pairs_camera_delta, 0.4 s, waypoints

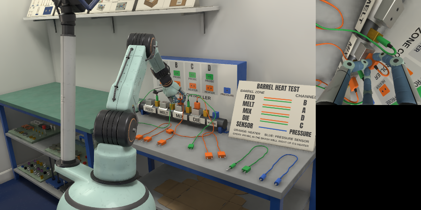R 115 -20 1757, 42 62 66, 50 -77 40, 14, tips 0 2 141, 20 9 146, -21 8 145. Base. Camera 1443, -7 -95 -30

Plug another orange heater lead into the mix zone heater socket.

position x=+2 y=+1 z=+2 rotation rx=-0.1 ry=+0.0 rz=-0.1 grip=+34 thumb thumb_x=+0 thumb_y=-35 thumb_z=+6 index index_x=+10 index_y=+8 index_z=+1 middle middle_x=-8 middle_y=+8 middle_z=+2 | base forward=+0 left=+0 turn_left=+0.0
